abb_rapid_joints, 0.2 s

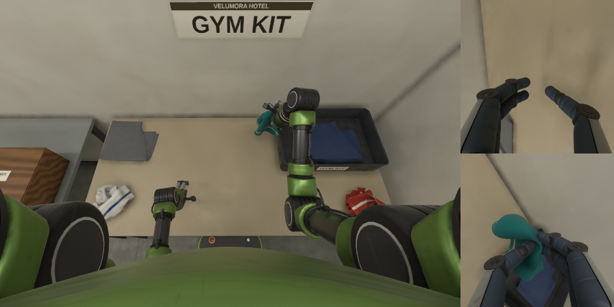R joints 0 11 109 16 -111 25, 617 -196 354, 71 -1 -71, 64 -42 64, 0, tips 0 -8 143, 12 8 145, -12 9 145. L joints 6 -25 96 3 -70 -10, 367 227 72, 67 -7 -74, -74 1 -67, 24, tips 0 21 145, 12 -20 146, -12 -20 146. Torso joints 844. Base. Head 0 64. Camera 94 0 1028, 44 0 -90, 0 -100 0
T_ROB_R: MoveAbsJ [0.4,10.6,108.6,16.4,-110.8,25.2], vmax, fine, tool0;
T_ROB_R: g_MoveTo 0.0;
T_ROB_R: Set_thumb [0.0,-7.9,143.4];
T_ROB_R: Set_index [11.5,7.9,145.4];
T_ROB_R: Set_middle [-11.5,8.7,145.4];
T_ROB_L: MoveAbsJ [6.4,-24.7,96.2,3.3,-69.9,-10.5], vmax, fine, tool0;
T_ROB_L: g_MoveTo 24.2;
T_ROB_L: Set_thumb [0.0,21.2,145.3];
T_ROB_L: Set_index [11.5,-19.7,146.5];
T_ROB_L: Set_middle [-11.5,-20.4,146.2];
Set_torso [843.7];
Set_base [0.0,0.0,0.0];
Set_head [-0.1,64.0];

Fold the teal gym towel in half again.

T_ROB_R: MoveAbsJ [-3.4,9.6,109.5,20.7,-111.1,37.2], vmax, fine, tool0;
T_ROB_R: Set_thumb [0.0,20.1,125.7];
T_ROB_R: Set_index [11.5,-13.1,133.9];
T_ROB_R: Set_middle [-11.5,-13.7,133.8];
T_ROB_L: g_MoveTo 23.9;
T_ROB_L: Set_thumb [0.0,21.5,145.4];
T_ROB_L: Set_index [11.5,-19.6,146.5];
T_ROB_L: Set_middle [-11.5,-20.8,146.2];
